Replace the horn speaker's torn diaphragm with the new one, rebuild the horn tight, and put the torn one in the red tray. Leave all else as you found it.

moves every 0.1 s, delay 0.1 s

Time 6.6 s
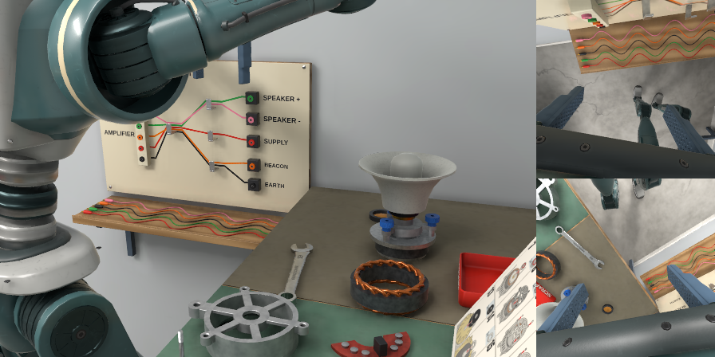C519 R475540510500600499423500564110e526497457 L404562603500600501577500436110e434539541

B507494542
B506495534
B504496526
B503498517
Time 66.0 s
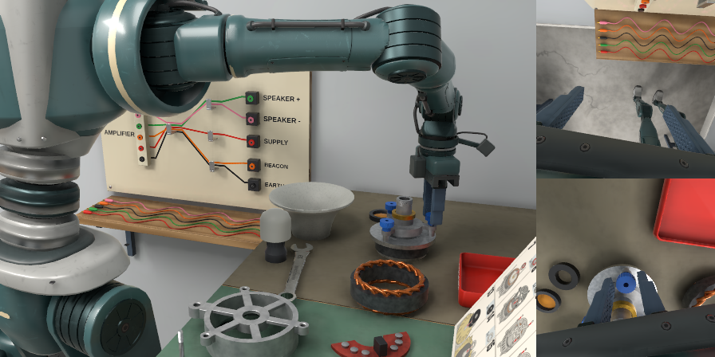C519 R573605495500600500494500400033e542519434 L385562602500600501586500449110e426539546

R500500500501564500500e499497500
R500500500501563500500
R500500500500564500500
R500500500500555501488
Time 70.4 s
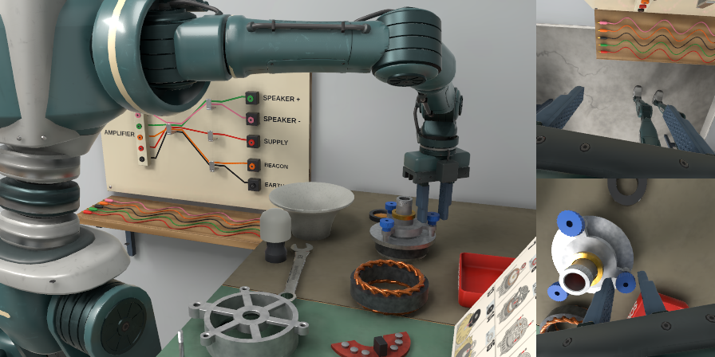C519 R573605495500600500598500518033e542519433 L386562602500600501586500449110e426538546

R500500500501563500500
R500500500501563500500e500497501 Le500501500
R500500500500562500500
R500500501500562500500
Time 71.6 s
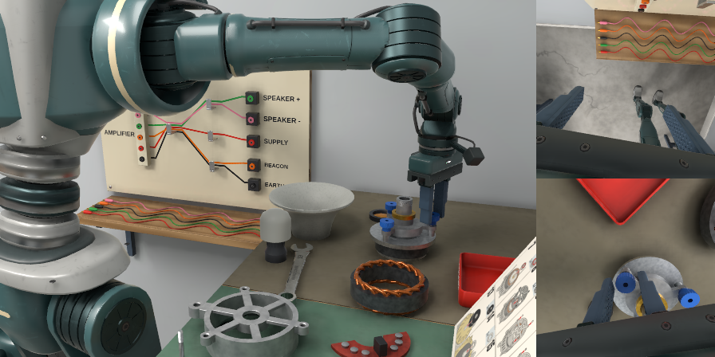C519 R573605495500600500419500441033e542518434 L385562602500600501586500449110e426538546

R500500500500513500500
R500499501500468500500
R500499500500443500500
R500499500499437500500
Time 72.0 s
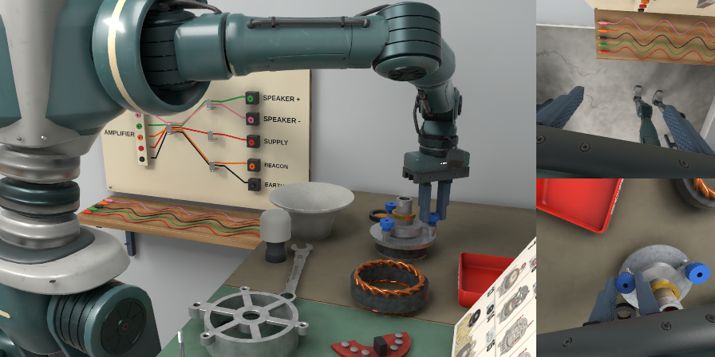C519 R573605495500600500408500460025e542518434 L386562602500600501586500449110e426538546

R500499500499437500494
R500499500499437500500e499500501
R500499500499437500500
R500499500499437500500
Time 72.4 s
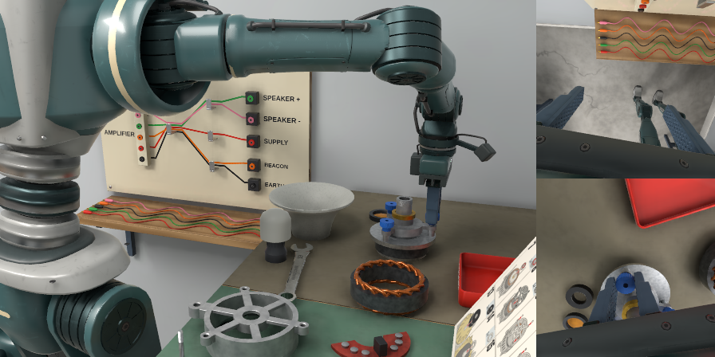C519 R573605495500600500473500404024e542519433 L386562602500600501586500449110e426538546

R500499500499437500500
R500499500499437500500e501499500
R500499500499437499500
R500499500499438499500
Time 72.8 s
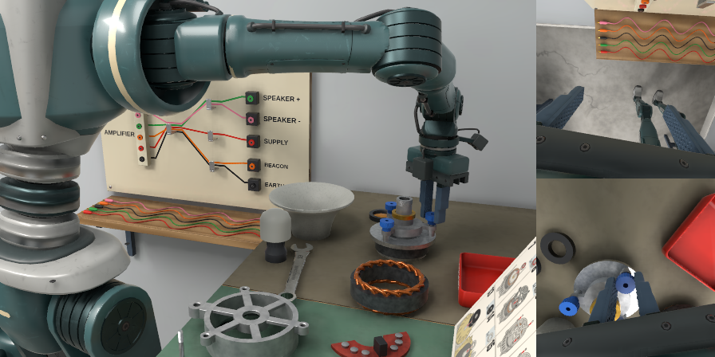C519 R573605495500600500559501419024e542519433 L386562602500600501586500449110e426538546

R500499500499438499500
R500498500500437499500e500498500 Le500501500
R500498499500437500500
R500498500499437499500
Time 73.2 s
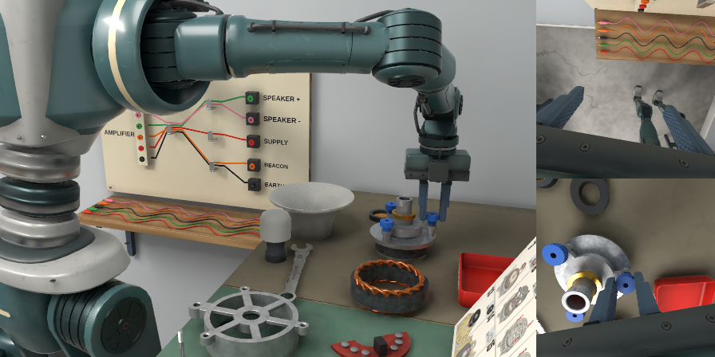C519 R573605495500600500600500494024e542519433 L386562602500600501586500449110e426538546

R500498500500437499500
R500498500500437500500
R500498500500437500500
R500498500500437499500e501499499
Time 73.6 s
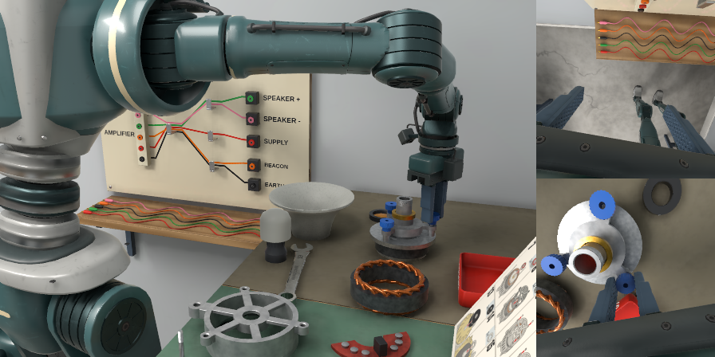C519 R573605495500600500567500574024e542520433 L386562602500600501586500449110e426538546

R501498500500438499500
R500500499499438500500
R500500499499437500500
R500500500499441500500e500500500
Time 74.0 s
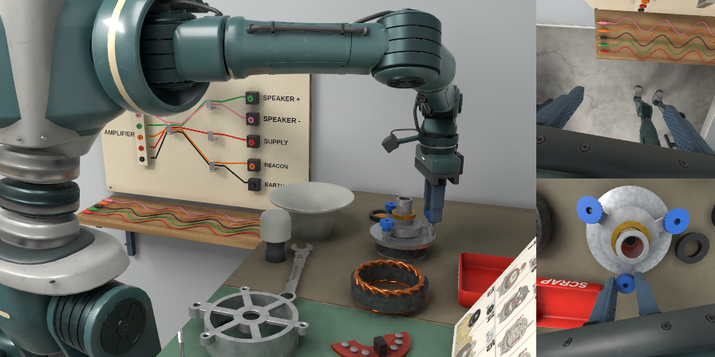C519 R573604495500600500484500599024e542520433 L385562602500600501586500449110e426539546

R500500500500462500500
hold
hold
hold
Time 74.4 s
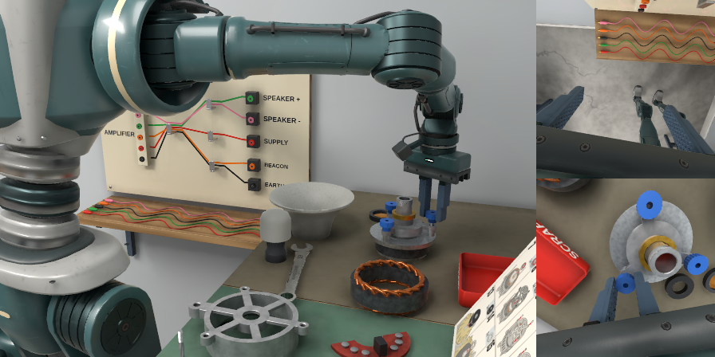C519 R573604495500600500434500575024e542520432 L385562602500600501586500449110e426538546

R500495500500514500500
R501489500499529500500
R505486501500542500500
R511488502500550500500e500494505 Le500500500
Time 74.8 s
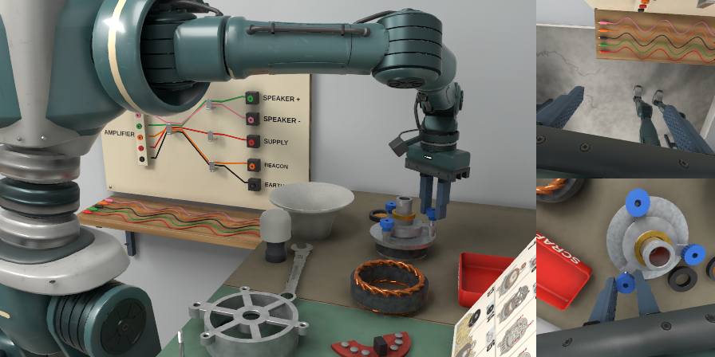C519 R573602495500600500450500587024e542520432 L386562602500600501586500449110e426538546

R518497503500555500500e501496512
R522508504500555500500
R524518505500556499500
R523522505501555499500
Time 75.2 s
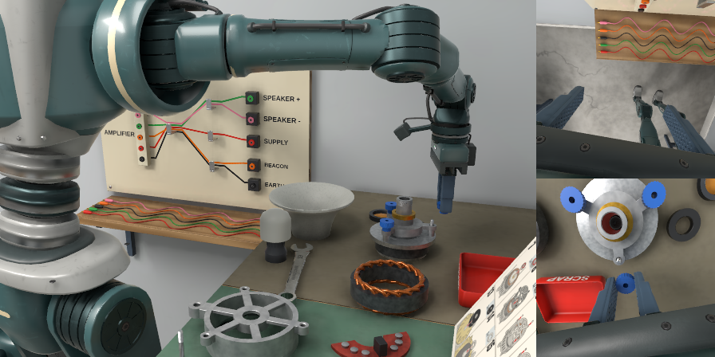C519 R580600496500600499522501598024e542519437 L385562602500600501586500449110e426538546

R519525504501555499500
R516527502501555499500
R511526502500555499500
R507524502500555500500e496512519
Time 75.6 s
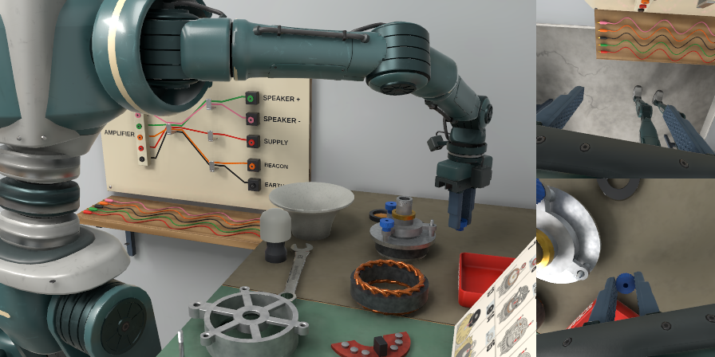C519 R588610497500600500585500553024e542525446 L386562602500600501586500449110e426538546

R503520501501552500500e498509515
R502516500501546499500
R500511500500529499500
R500508500
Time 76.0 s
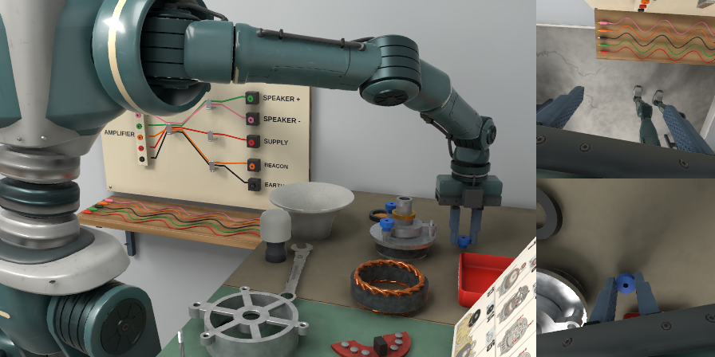C519 R590619498500600500598500483024e541530453 L386562602500600501586500449110e426538546

R500504500
hold
hold
R500500500500500500500
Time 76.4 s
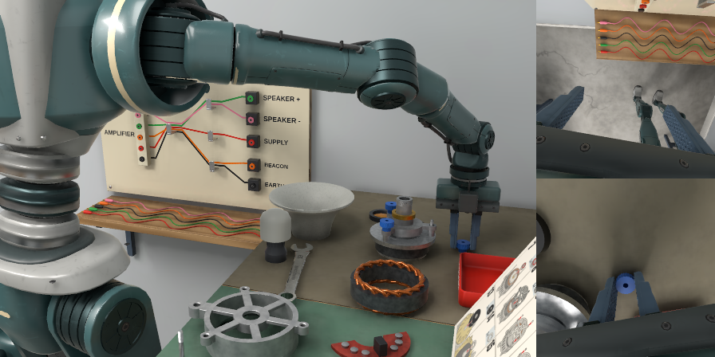C519 R590621498501600500596499472024e541531454 L385562602500600501586500449110e426538546

hold
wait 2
R500500500500500500511
hold
hold
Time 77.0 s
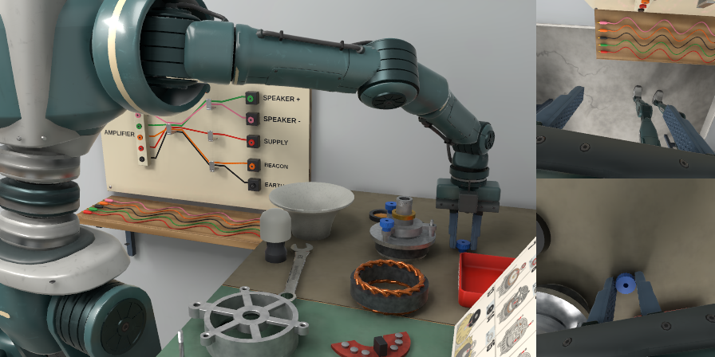C519 R590621498501600500596499472031e541531453 L385562602500600501586500449110e426538546

hold
R500500500500501500500
R499489500500512501500
R498475501501527501500
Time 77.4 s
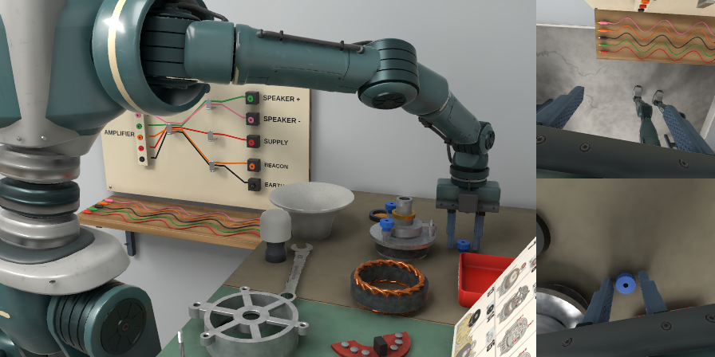C519 R590621498501600500595499470035e541531453 L386562602500600501586500449110e426538546

R492463504501540500500
R484459506500548500500
R475460511500552500500
R469466513500552500500
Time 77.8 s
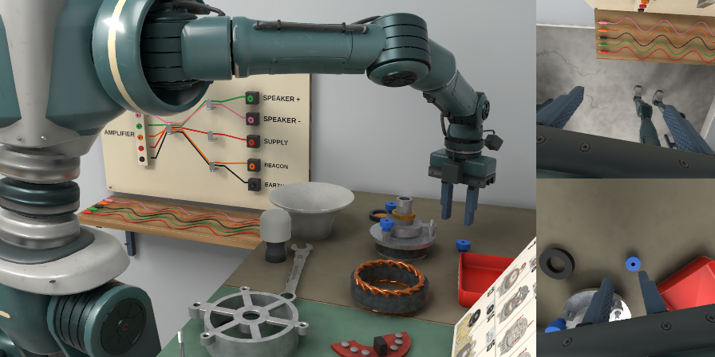C519 R586605500500600500563500422035e542522447 L386562602500600501586500449110e426538546

R465469515500553500500e499476489
R463469516500554501500
R462470516501554501500
R462473516500554501500e499491495
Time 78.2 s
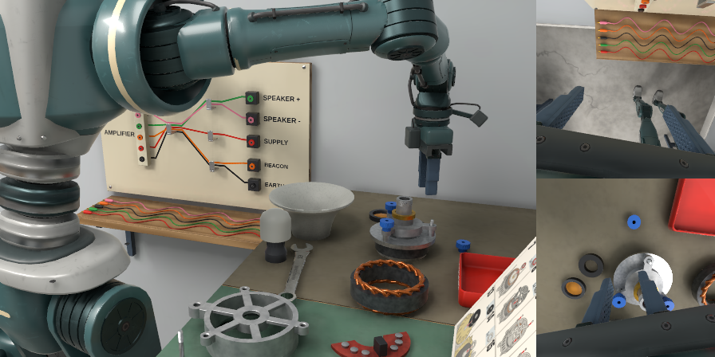C519 R571592506500600500493500400035e542512442 L385562602500600501586500449110e426538546

R467491514500554501500
R474515512500554500500e501511506
R485533507500554500500e501515508
R493538503501554501500e501514511
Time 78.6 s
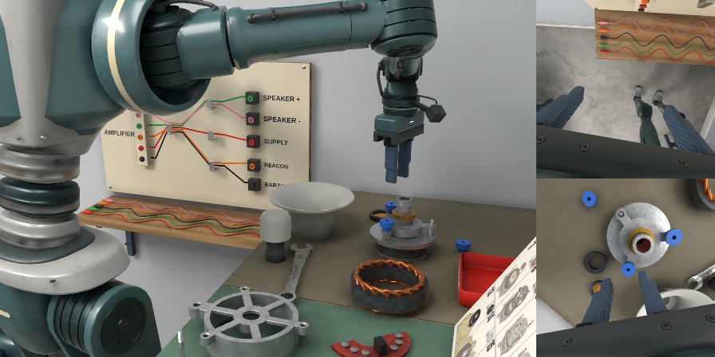C519 R558592511501600500427500432035e542511442 L385562602500600501586500449110e426538546

R499527500501539501500e500507506
R500512499500518500500e500504502
hold
hold
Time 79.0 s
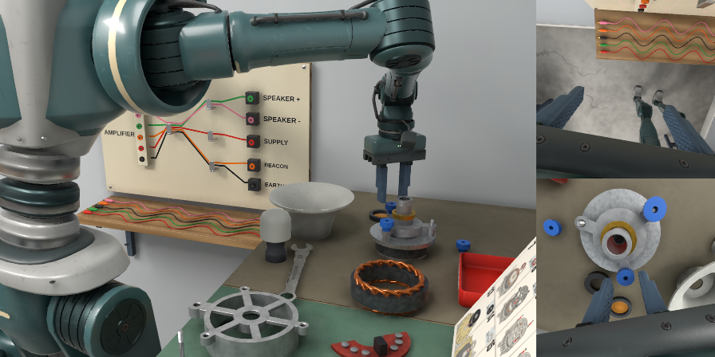C519 R558601511500600500404500471035e542515445 L386562602500600501586500449110e426539546

R500508500
R500515500
R500514500500500500500
R500507500501501500485
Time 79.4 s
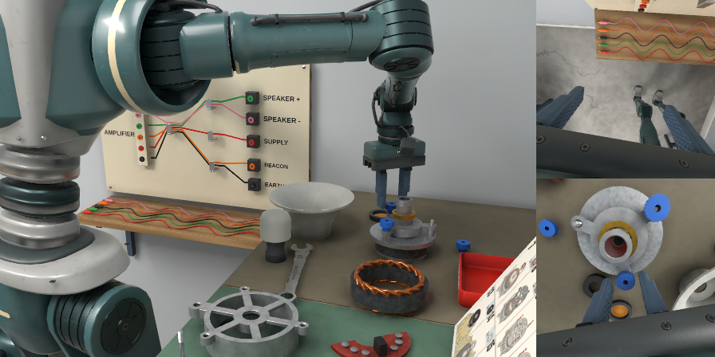C519 R558605511500600499404500471035e542516446 L386562602500600501586500449110e426538546

R500502500
R500500500500500500500
hold
R500499500500496500500
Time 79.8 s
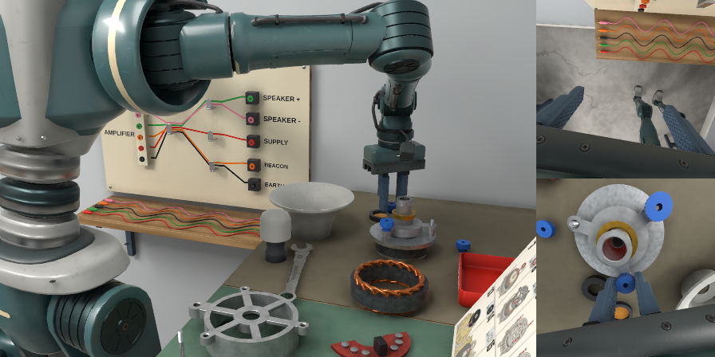C519 R558606511500600500404500472025e542517446 L386562602500600501586500449110e426538546

R500499500500475500493
R500499500500452500504
R500499500499439500500
R500499500499437500500e500501502
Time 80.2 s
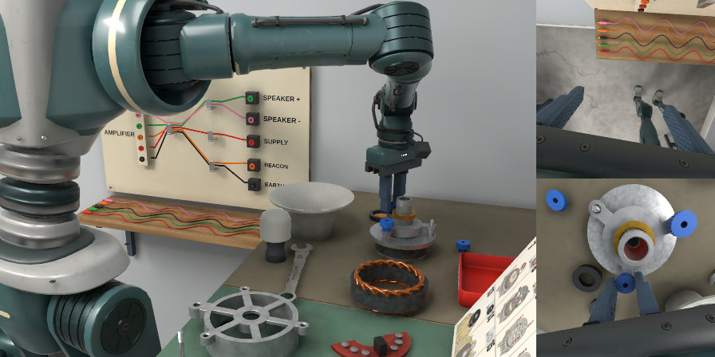C519 R558606511500600500425500433025e542518446 L386562602500600501586500449110e426538546

R500499500500437500500
R501499500500437500500
R501499500500437500500
R501499500500437500500e499499501
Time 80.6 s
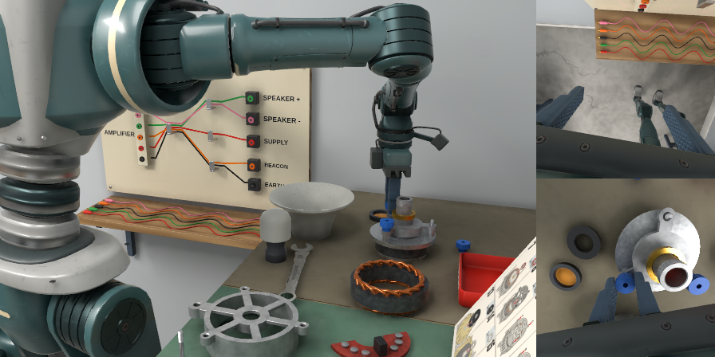C519 R558606511500600500506500400025e542518445 L386562602500600501586500449110e426538546

R501499501500437499500
R501499501500436499500
R500499501500437499500
R500499501500437499500
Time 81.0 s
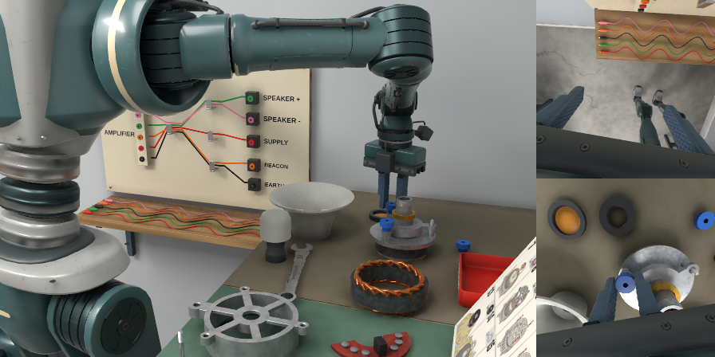C519 R558606511499600500582501442025e542519445 L386562602500600501586500449110e426538546

R500499501499437499500e501500501
R500499501499436499500
R500499501500437500500
R500499501500437500500e501499499
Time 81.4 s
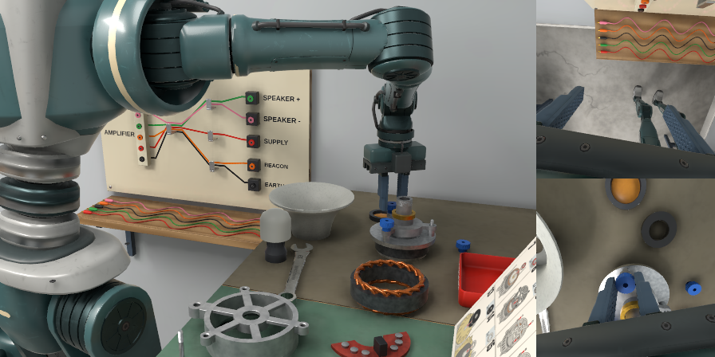C519 R558606511500600500596500528025e542519445 L386562602500600501586500449110e426538546

R500500501500436500500
R500500501500437500500
R500500501500437500500
R500500501500437500500e500500499
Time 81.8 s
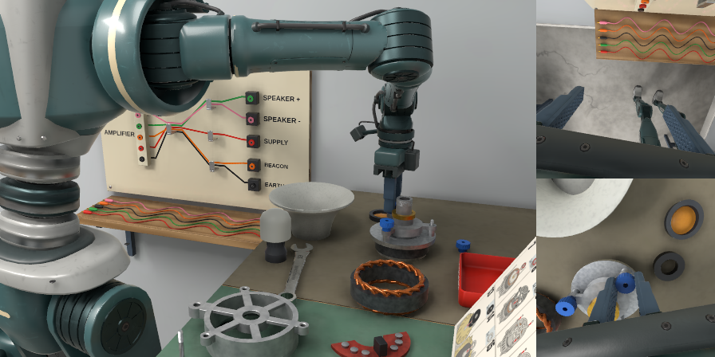C519 R558606511500600500538500592025e542520445 L386562602500600501586500449110e426538546

R500500501500436500500
R500500500499437500500
R500500500499436500500
R500500500500441500500e500498500
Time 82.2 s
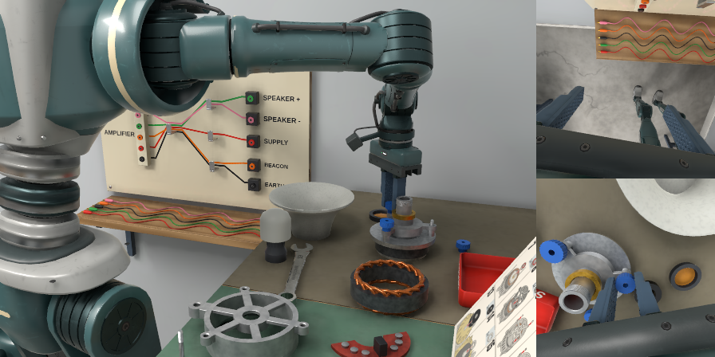C519 R558605511500600500451500587025e542520444 L386562602500600501586500449110e426538546

R500500500500461499500
R500500500500484499500
hold
hold
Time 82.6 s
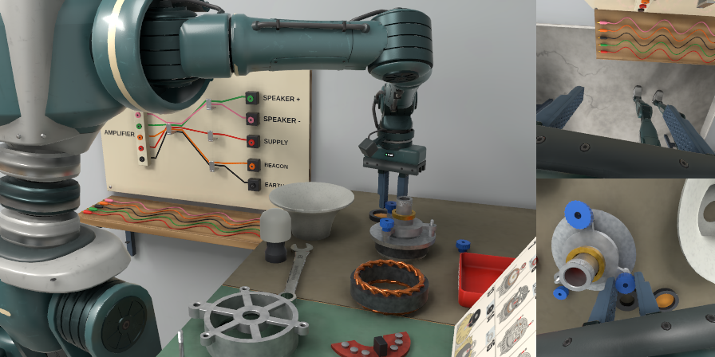C519 R558605511500600500418500557025e542520444 L385562602500600501586500449110e426538546

R500500500500525500510
R500500500500550500508
R500500500500562500500
R500500500500563500500e500498501
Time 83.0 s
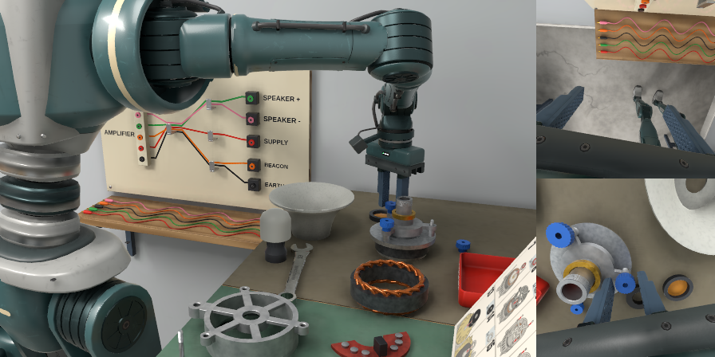C519 R558605511500600500450500587033e542520444 L385562602500600501586500449110e426538546

R500500500500563500500
R500500500500564500500
R500500500501563500500
R500500500501563500500e501498500
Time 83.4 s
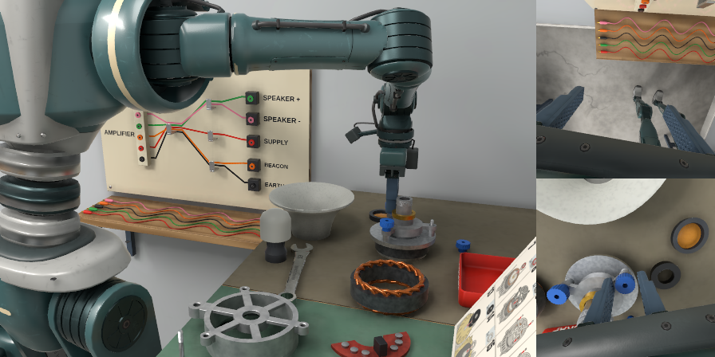C519 R558605511500600500537500593033e542520445 L385562602500600501586500449110e426538546

R500500500501564500500
R500499500500564500500
R500499500500563500500e500498501
R500500500500563500500
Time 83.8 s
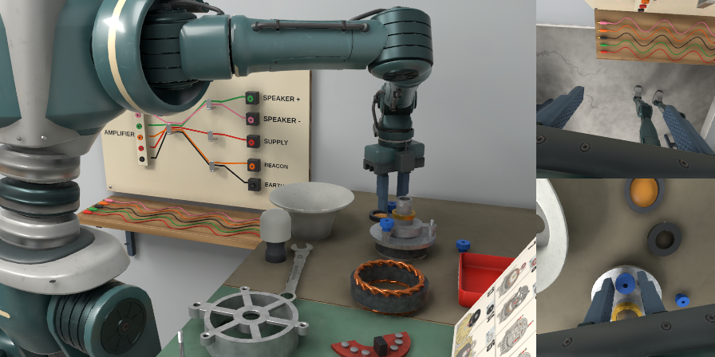C519 R558605511500600500596500529033e542520445 L385562602500600501586500449110e426538546

R500501500501563500500
R500501500501563500500e500497501 Le500500501
R500500500501564500500
R500499500500563500500
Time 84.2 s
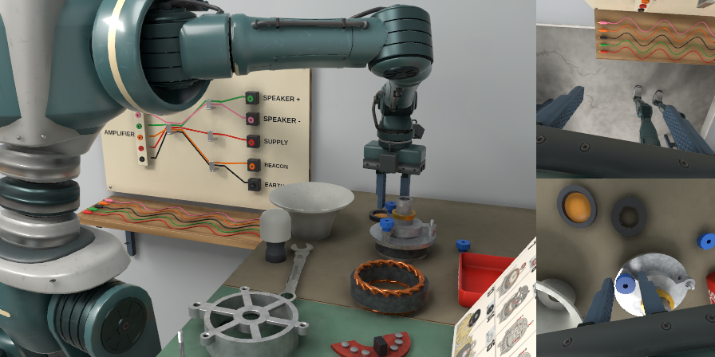C519 R558606511500600500582500443033e542519445 L386562602500600501586500449110e426538546

R500500500500563501500
R500500500500563501500
R500500500500563500500e499496502
R500500499500563500500
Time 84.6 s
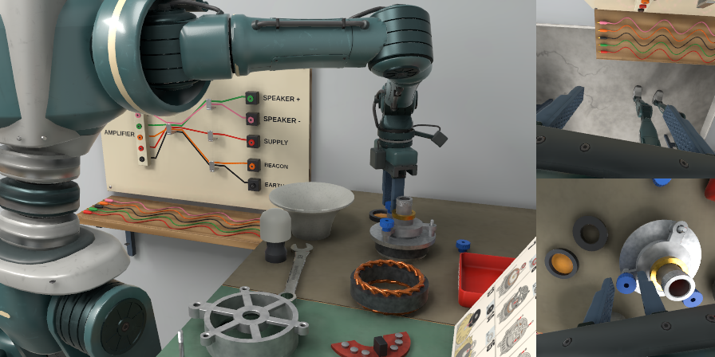C519 R558605512499600500507500400033e542519445 L386562602500600501586500449110e426538546

R500500500500563500500
R500500500500564500500
R500500500500563500500
R500500500501555500487e500497502
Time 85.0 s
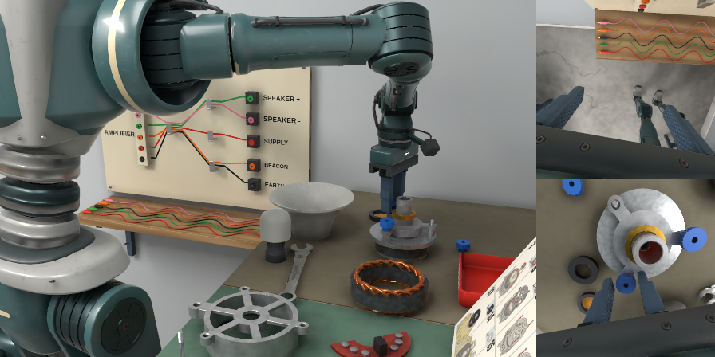C519 R558605511500600500426500433033e542518446 L386562602500600501586500449110e426538546

R500500500500513500500
R500499501500468500500
R500500500500443500500
R500500500500437500500
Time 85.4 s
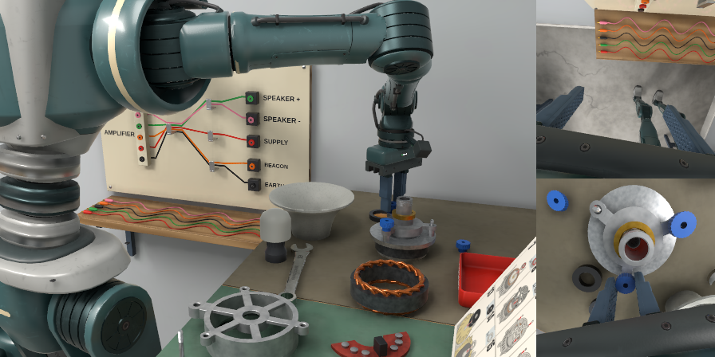C519 R558605511500600500425500434025e542517446 L386562602500600501586500449110e426538546

R500500500500436500493
R500500500500437500504e499500500
R500500500500437500500
R500500500500436499500
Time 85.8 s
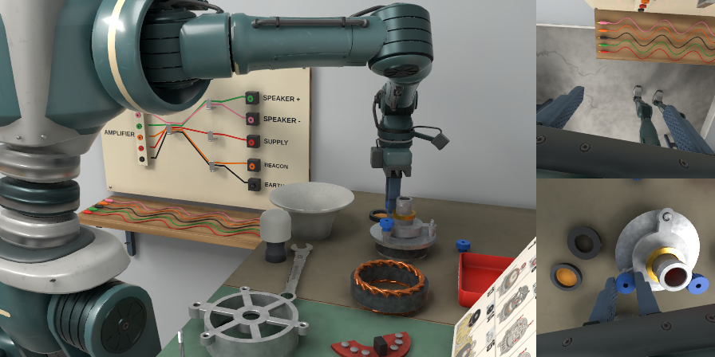C519 R558605511500600500506500400025e542518445 L386562602500600501586500449110e426538546

R500500500500437499500
R500500500500437500500e500499501 Le500501500
R500500500499436500500
R500500500499437500500
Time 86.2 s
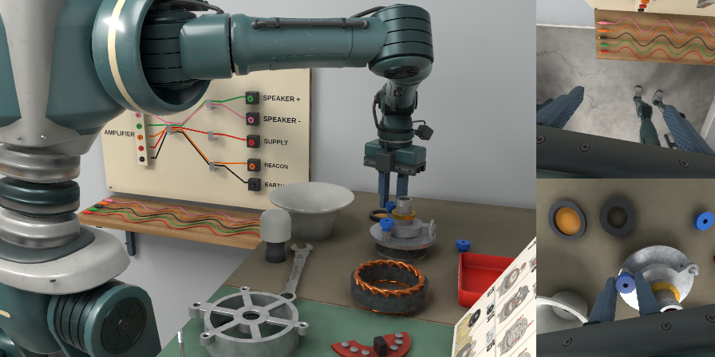C519 R558605511500600500582501443025e542519445 L386562602500600501586500449110e426538546

R500500500500438499500
R500500500500437499500
R500500500500436499500
R500500500499436500500e500499501
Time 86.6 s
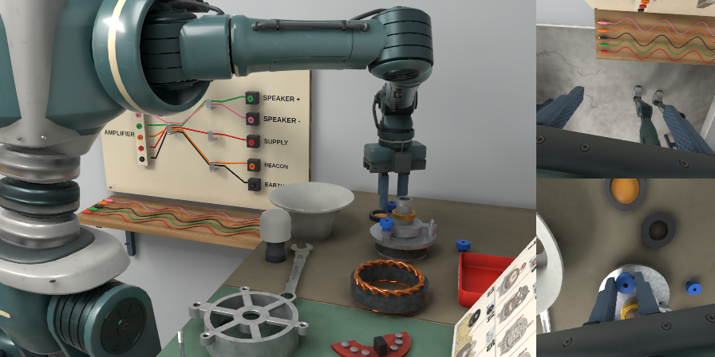C519 R558605511500600500596500528025e542519445 L386562602500600501586500449110e426538546

R500500500499437500500
R500500500500437499500
R500500500500437500500
R500500500500437500500e500499501 Le500501500
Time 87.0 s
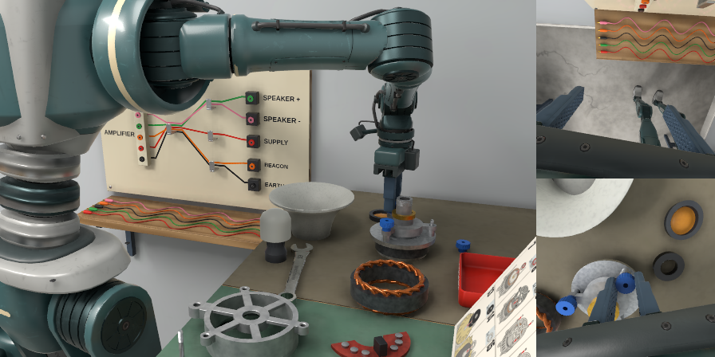C519 R558605511500600500538500592025e542520445 L386562602500600501586500449110e426538546

R500500500500436500500
R500500500499437500500
R500500500499436500500
R500500500500440500500
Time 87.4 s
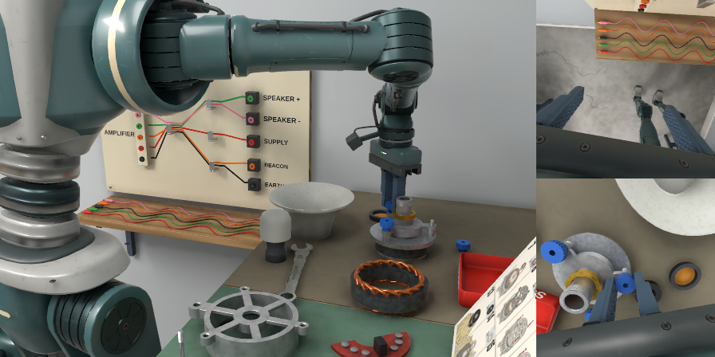C519 R558605511500600500451500587025e542520444 L386562602500600501586500449110e426538546

R500500500500462500500
hold
hold
R500500500500500499500
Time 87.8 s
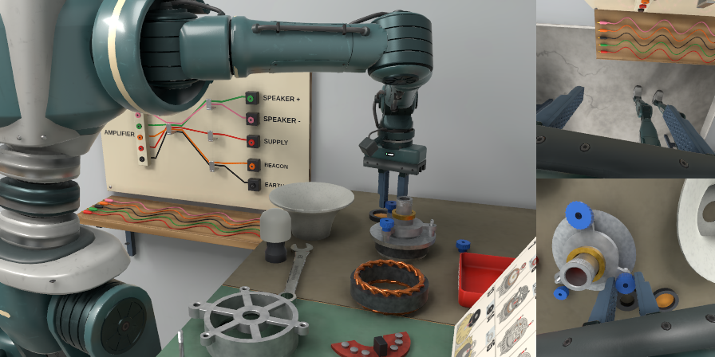C519 R558605511499600500418499557025e542521444 L386562602500600501586500449110e426538546

hold
hold
R500500500500525500510e500496503 Le500501500
R500500500500550500508
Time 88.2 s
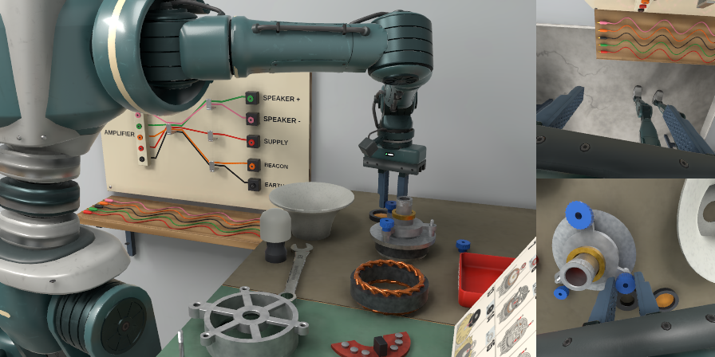C519 R558605511500600500419500559026e543521444 L386562602500600501586500449110e426538546

R500499501500562500500
R500500500500562500500
R500500500500563500500
R500500500500563500500e500498501
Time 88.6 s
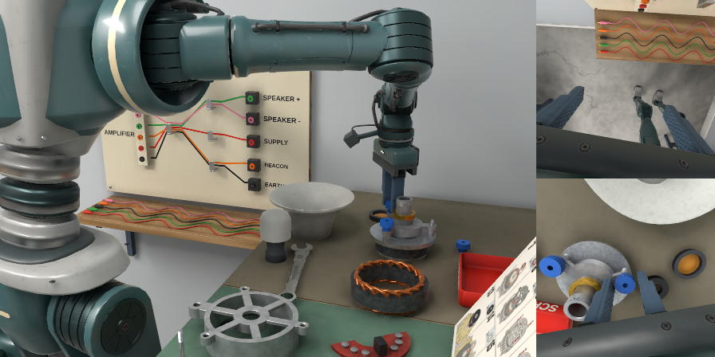C519 R558605511500600500493500600033e542520445 L385562602500600501586500449110e426538546

R500500500501563500500
R500500500501563500500
R500500500500563500500e500498501
R500500500500563500500
